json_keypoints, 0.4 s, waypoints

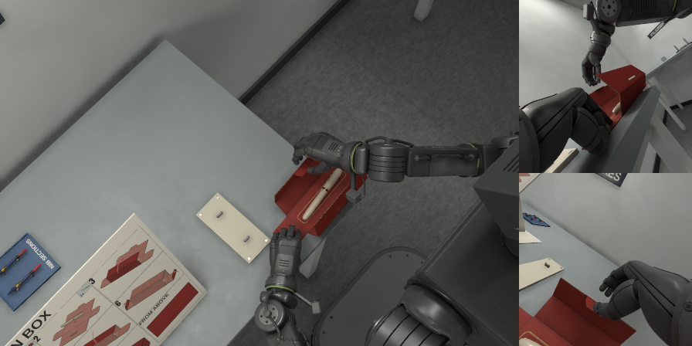R 429 3 110, 27 26 -93, 95 11 30, 19, tips 13 24 104, 18 55 105, 3 55 105, -10 55 102, -23 57 91. L 356 102 7, 33 -63 -70, -44 55 -71, 0, tips 17 -37 67, 14 -43 105, 5 -37 62, -9 -34 56, -19 -33 50. Base. Camera 162 405 1467, 23 -23 -95, -74 -68 -1
{"right": {"points": [396.7, -29.0, 220.8, 410.5, 0.5, 103.6, 447.2, 4.7, 115.5], "thumb": [12.6, 23.6, 104.5], "index": [17.5, 55.3, 105.2], "middle": [3.1, 54.7, 105.3], "ring": [-10.0, 55.4, 101.7], "little": [-22.6, 56.7, 91.2]}, "left": {"points": [316.1, 178.2, 90.6, 351.7, 107.7, -0.4, 360.5, 96.7, 13.8], "thumb": [17.4, -37.2, 67.3], "index": [14.0, -42.9, 105.3], "middle": [5.0, -36.8, 62.4], "ring": [-8.6, -33.7, 55.6], "little": [-18.8, -32.7, 50.0]}, "base": [0.0, 0.0, 0.000]}

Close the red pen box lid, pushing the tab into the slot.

{"right": {"points": [369.3, -23.1, 222.4, 394.2, 5.6, 107.0, 429.4, 9.2, 121.9], "thumb": [12.5, 23.6, 104.5], "index": [17.5, 55.2, 105.1], "middle": [3.1, 54.9, 105.4], "ring": [-10.0, 55.5, 101.7], "little": [-22.6, 56.3, 91.2]}, "left": {"points": [316.8, 177.2, 87.9, 352.1, 107.1, -3.4, 361.0, 96.1, 10.7], "index": [13.9, -41.9, 104.3], "middle": [4.9, -36.8, 62.3], "ring": [-8.6, -33.7, 56.0], "little": [-18.7, -32.7, 49.9]}, "base": [0.1, -0.1, 0.000]}
